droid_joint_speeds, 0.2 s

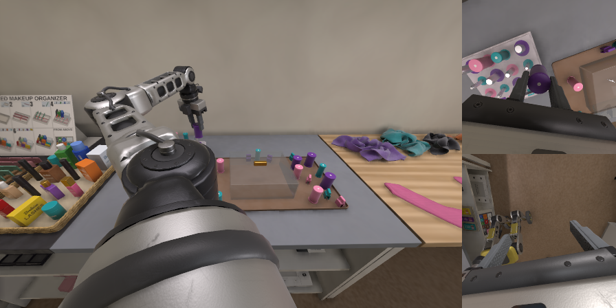R joints 17 136 2 96 138 -104 6, 281 -412 1223, 0 0 -100, 0 -100 0, 110. L joints 90 118 -81 72 89 -91 -7, 130 730 973, 11 8 -99, 64 -77 1, 36. Torso joints 383. Base. Head 71 36. Camera 68 83 1273, 26 77 -58, 95 -32 0

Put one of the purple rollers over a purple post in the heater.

[0.00, 0.00, 0.00, 0.00, 0.00, 0.00, 0.00, 0.00, -0.12, -0.63, 0.12, -1.43, -0.07, 0.04, -0.67, 1.00, 0.000, 0.000, 0.000, 0.00, 0.00, 0.00]
